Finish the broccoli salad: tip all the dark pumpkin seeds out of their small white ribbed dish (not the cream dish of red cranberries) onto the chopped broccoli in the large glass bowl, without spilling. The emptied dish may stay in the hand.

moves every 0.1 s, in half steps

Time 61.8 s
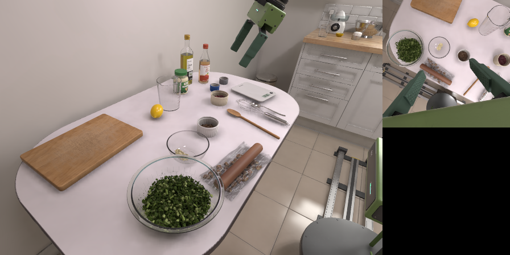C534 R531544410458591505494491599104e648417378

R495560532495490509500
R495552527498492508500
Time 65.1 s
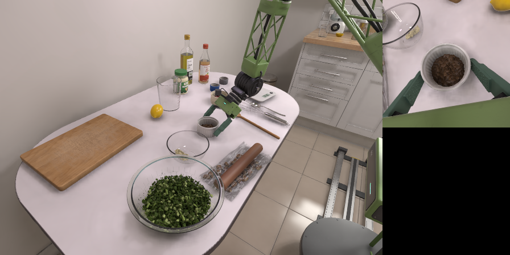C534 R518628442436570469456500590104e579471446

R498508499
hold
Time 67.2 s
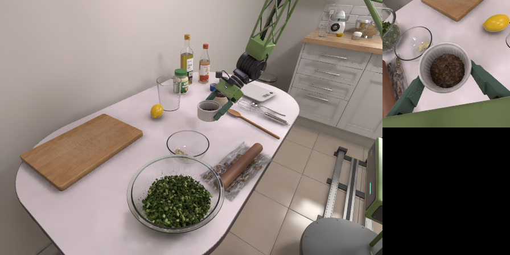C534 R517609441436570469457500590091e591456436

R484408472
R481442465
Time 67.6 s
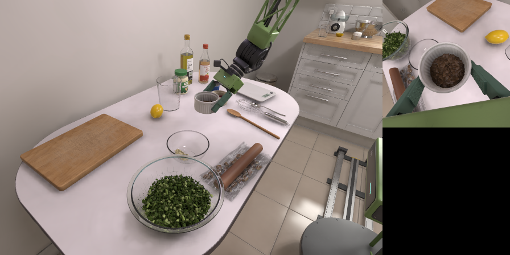C534 R513596433436570469457500590091e597447425

hold
hold
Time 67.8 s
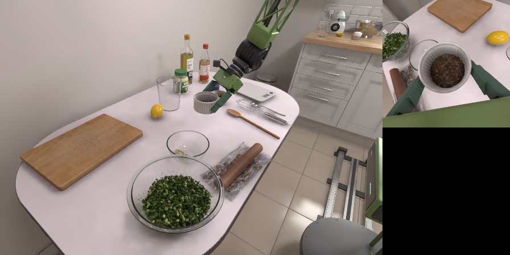C534 R513595433436570469457500590091e596447424

hold
B500501501
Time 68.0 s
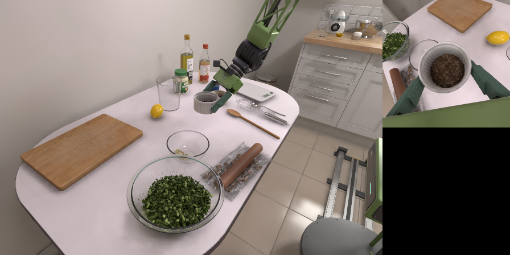C534 R513595433436570469457500590091e596447424

B500509511
B500523528
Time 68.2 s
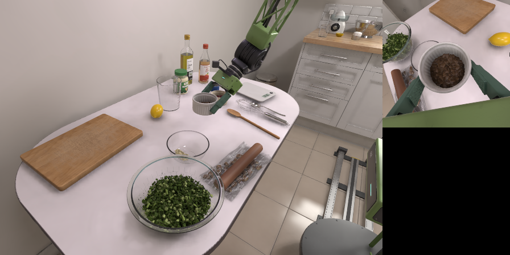C534 R510595428436570468455500589091e595447423

B501538546
B502546556
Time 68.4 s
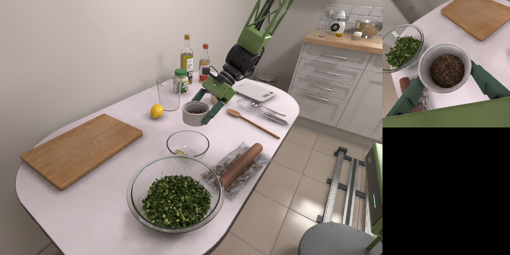C534 R503595412438570464450500587091e586447410

B503546556
B505538547
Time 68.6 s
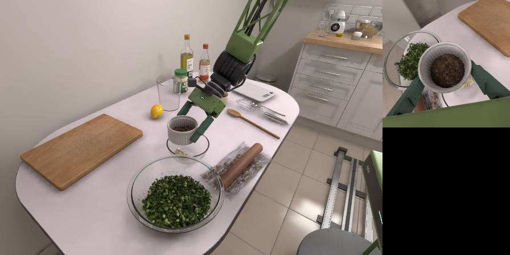C534 R490595382442570459442500581091e576447392

B504524530
B501509511
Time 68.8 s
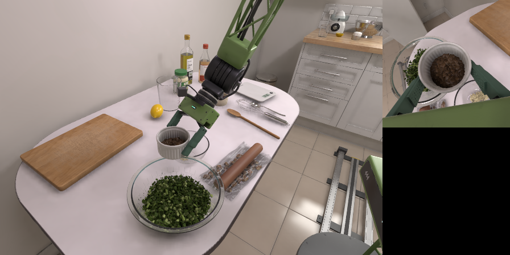C534 R486596371444571456439500579091e570447381

hold
hold
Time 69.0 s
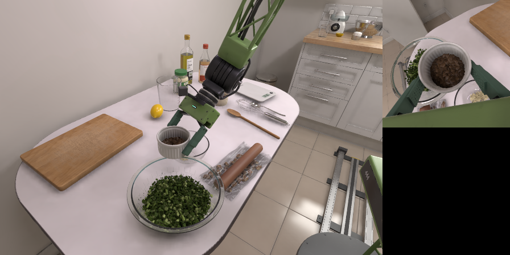C534 R486595372444570456439500579091e570447381

hold
hold
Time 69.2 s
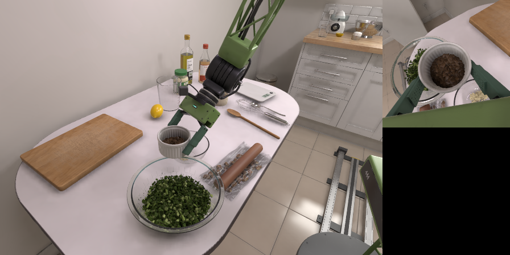C534 R487595372444570456439500579091e570447382

hold
hold
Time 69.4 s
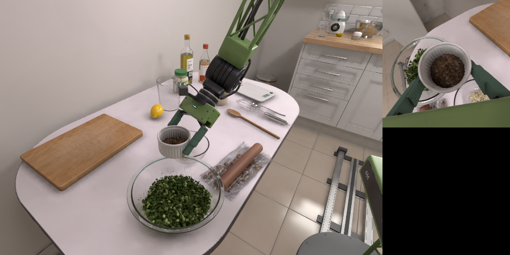C534 R487595372444570456439500579091e570447382

R495496497504496505500
R488494493512494512500
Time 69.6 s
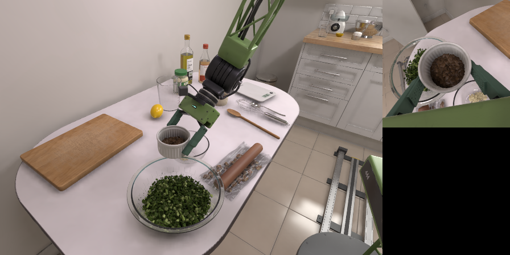C534 R486595372443570457437497578091e570447381

R480492486518490517500
R476492481522486522500
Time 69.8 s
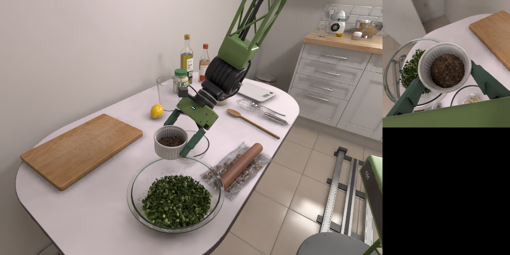C534 R483594370440569460435486575091e569447379

R473494479522486525500
R473496475524486526500
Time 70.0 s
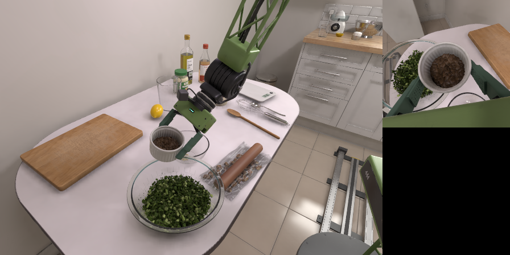C534 R480594368435566462433474569091e568447377

R474496473524486526500
R475496476525486524500
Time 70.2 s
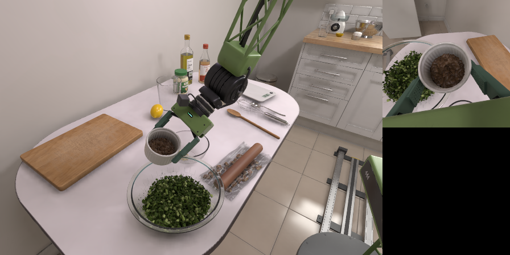C534 R478594365432564464432464564091e567448374

R476496478525486524500
R478496478524484526500
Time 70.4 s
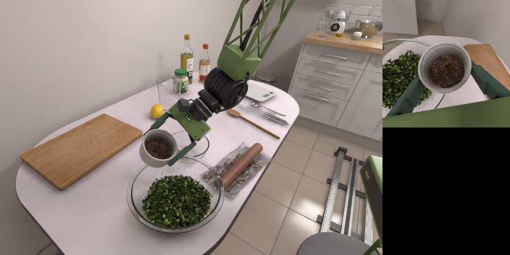C534 R475593363428561467433452557091e565448372

R483496481522484525500
R486496485523486523500
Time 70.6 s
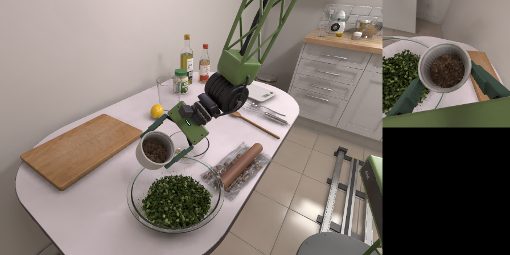C534 R473593361424556468435439546091e563449371

R490496489525486524500
R492496490524486526500
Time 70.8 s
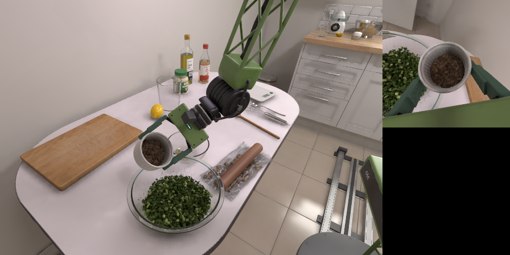C534 R472593359421552469439429536091e561451370

R494496494524486526500
R497496493525484524500
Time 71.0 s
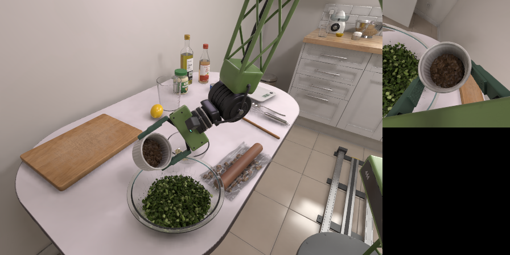C534 R471592359417547469445421526091e559452370

R498494492523484523500
R498492492522486525500
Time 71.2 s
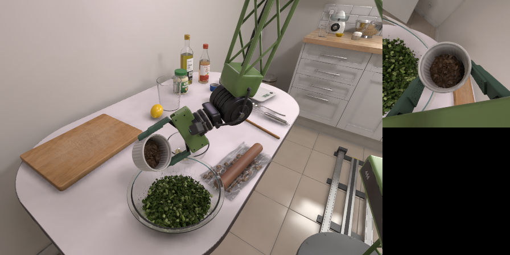C534 R471592358415543468451414516091e558453370

R499492490524486526500
R501494491524486526500
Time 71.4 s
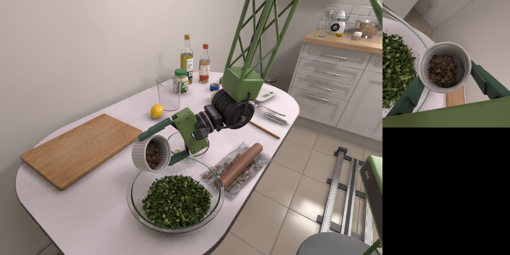C534 R471591357413538468459409505091e556455370

R502496489525486524500
R502496489523484523500
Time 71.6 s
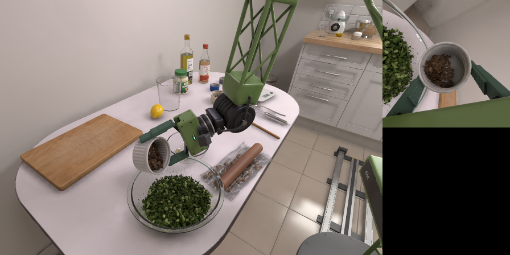C534 R471590356412533466467406494091e554457371

R503496488522484525500
R503496490524486526500
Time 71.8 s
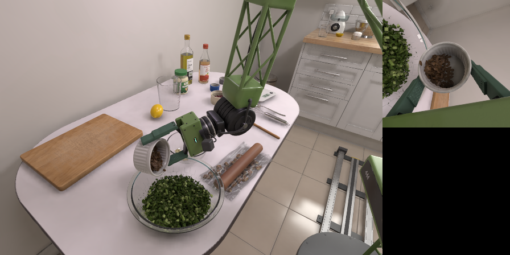C534 R471590355411528464477404484091e552459372

R504498489524486526500
R507498488523486523500
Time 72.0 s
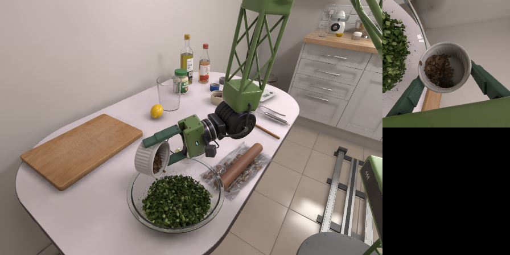C534 R472590354411524462484404476091e549461373

R507500488522486522500
R508498486522486522500
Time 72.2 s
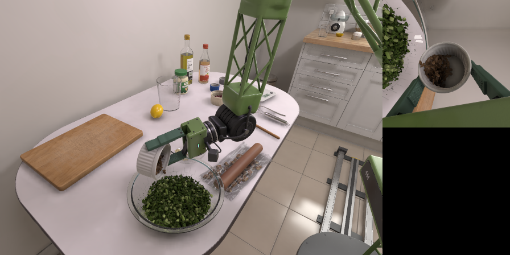C534 R473590352411520460494406467091e548463374

R507500488522486522500
R507496488522488522500
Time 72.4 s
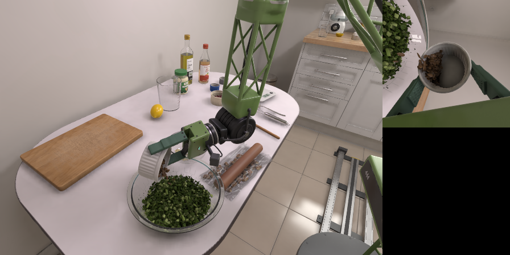C534 R474590351412515456506410457091e546465375

R507496488520488521500
R509496489520486521500
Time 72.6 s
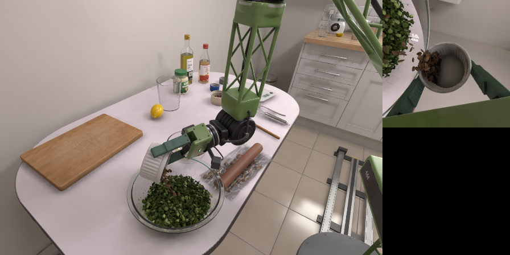C534 R474589349413512453515414451091e544467375

R508496491520486521500
R509496489520488521500
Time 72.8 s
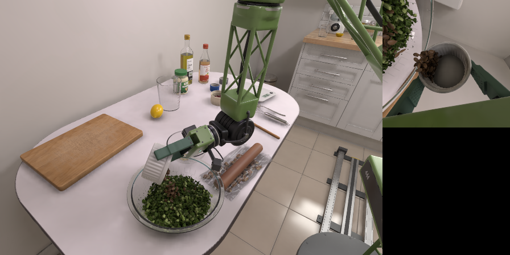C534 R475589348414510450522418447091e543468377

R510498487520488521500
R512498488519488523500
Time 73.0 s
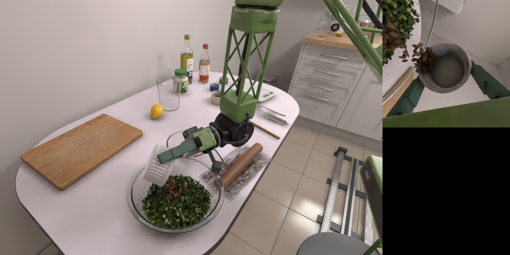C534 R476589347416506446532426441091e542470377

R511498490520488521500
R511498490520488521500
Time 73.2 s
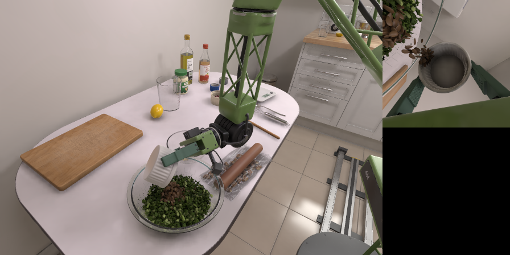C534 R478589346418504443541434437091e541471379

R508498491516490516500
R506500494510494511500
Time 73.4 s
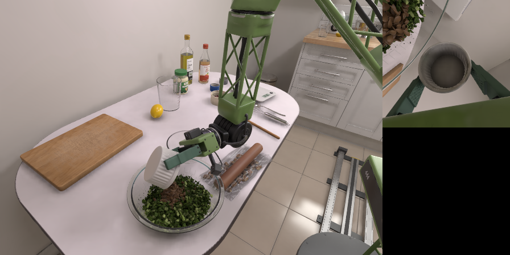C534 R478589345420503440546440435091e540472379

R504498498504496505500
R500500500
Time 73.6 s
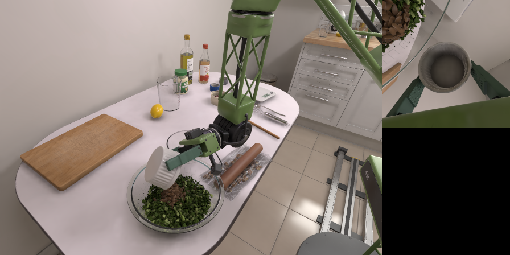C534 R479589345420503440548441435091e540472380

hold
hold
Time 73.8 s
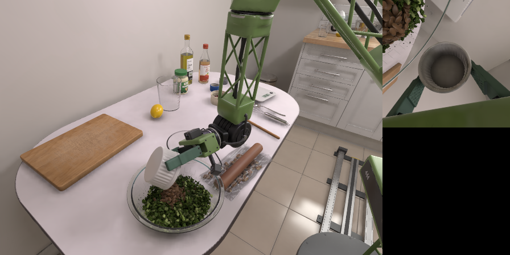C534 R479589345421503439548441435091e540472380

hold
hold
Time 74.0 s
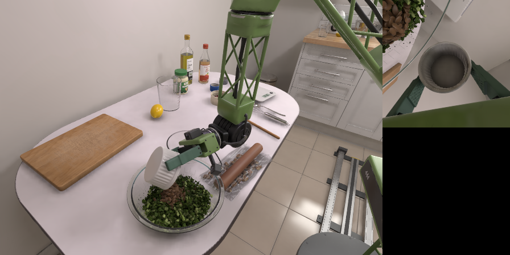C534 R479589345421503439548441435091e540472380

hold
R500492500505500496500
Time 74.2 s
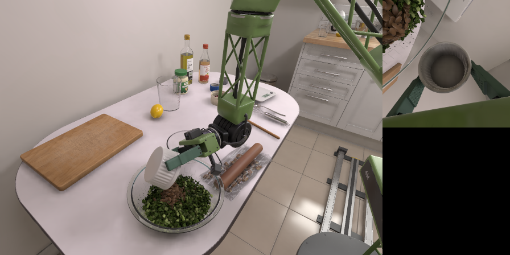C534 R479589345421503439547441435091e540472380

R500486500509500489500
R503476499515500483500
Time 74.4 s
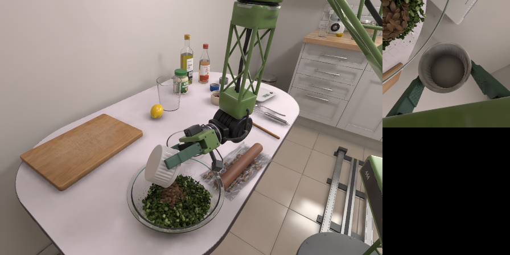C534 R479587345421510440545442432091e544468379

R502474501519500476500
R504468500520500475500
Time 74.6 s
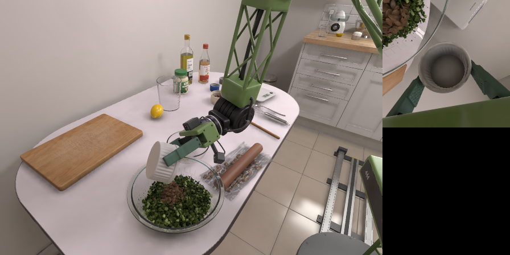C534 R479584345422521441539443428091e551460376

R503468502520500475500
R501470503521500473500
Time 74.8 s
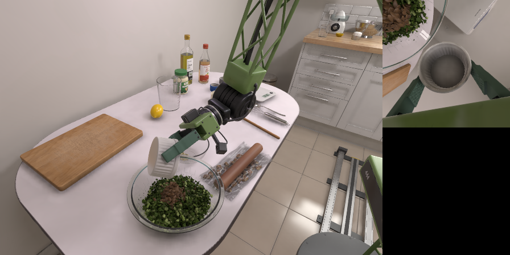C534 R479581345425533442534445424091e560452373

R503468502521500473500
R505468503520502475500
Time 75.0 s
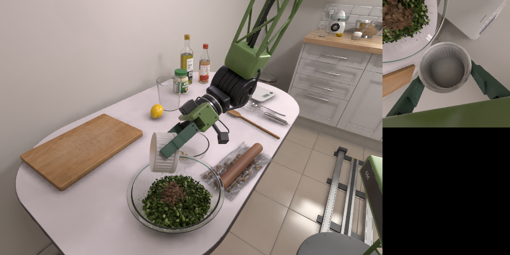C534 R479578345429545446528448420091e569445369

R507468504520502475500
R505468503520500475500
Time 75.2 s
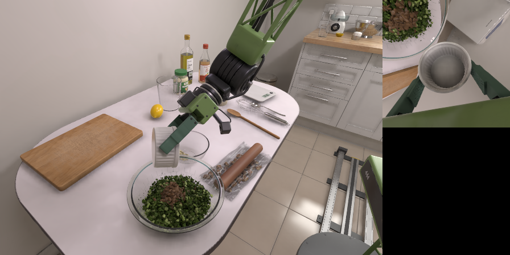C534 R480575345432553449524450417091e576440366

R504470505514502473500
R501480505491520469500
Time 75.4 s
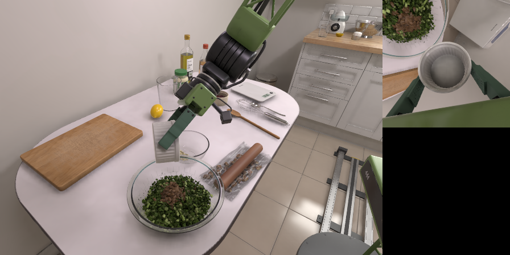C534 R481571346439564453516452414091e582436363

R499490502467542466500
R498498499453552465500
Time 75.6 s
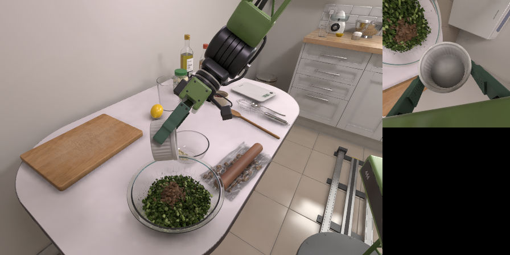C534 R480571346439565455494439421091e584435362

R501500498450552463500
R502500501450552463500
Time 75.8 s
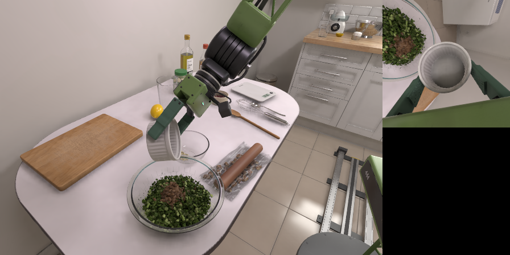C534 R481571346439565454470428437091e584435362

R500498500450552463500
R501498498450552463500
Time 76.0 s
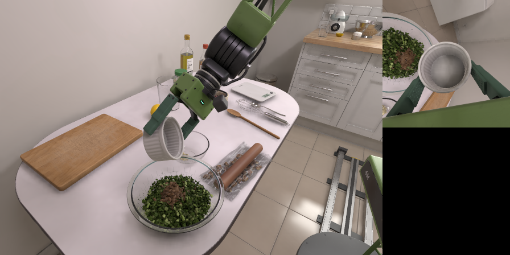C534 R481571346439565454449424459091e584435362

R500500500450552463500
R500500500450554463500
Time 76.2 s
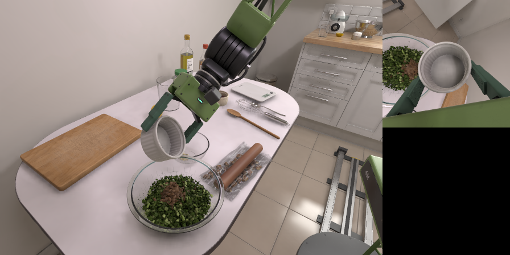C534 R481571346439565454433427485091e583435362

R500498500451554461500
R500498500451552461500
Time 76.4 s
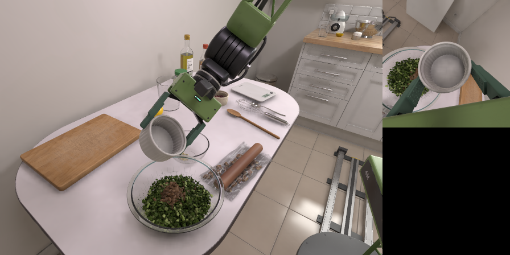C534 R481571346440565454423437512091e584435362

R500498500450552463500
R500500500452552464500
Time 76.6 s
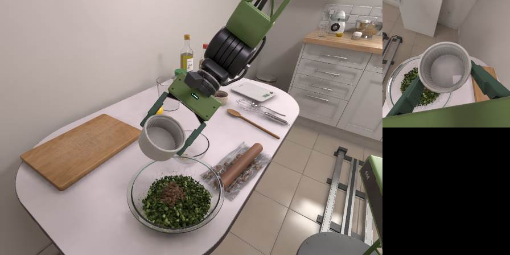C534 R480571346440565454420449532091e583435362

R500498500452552464500
R500498500452552464500
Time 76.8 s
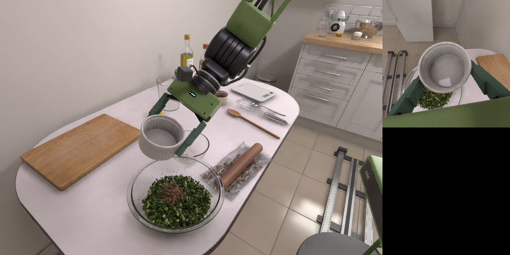C534 R480571346439565454425473560091e583435362

R500498500457548467500
R500498500464538471500
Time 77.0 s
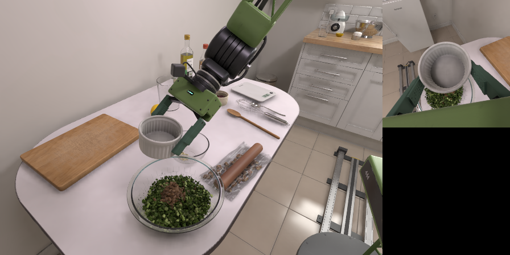C534 R480571346439565454434492575091e584435362

R502500501479522485500
R502500501493508496500
